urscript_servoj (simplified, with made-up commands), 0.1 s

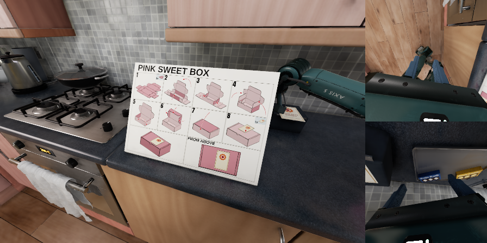R joints 96 68 -86 91 -104 65 20, 594 -412 90, 63 -1 -78, -7 99 -7, 106. L joints 114 81 -77 133 -60 113 -81, 264 308 134, 0 0 -100, 64 -77 0, 36. Torso joints 318. Base. Camera 116 -17 356, 82 -16 -55, -19 -98 0
right: servoj([1.6792, 1.1804, -1.4955, 1.5823, -1.8167, 1.1319, 0.3507])
right: rq_move(9)
left: servoj([1.9964, 1.4129, -1.3471, 2.3278, -1.0452, 1.9755, -1.4138])
left: rq_move(172)
set_torso([0.318])
set_base([0.000, 0.000, 0.0000])

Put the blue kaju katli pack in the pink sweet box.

right: servoj([1.6403, 1.0026, -1.4802, 1.2902, -1.7226, 1.1059, 0.1680])
set_base([0.000, 0.000, -0.0003])
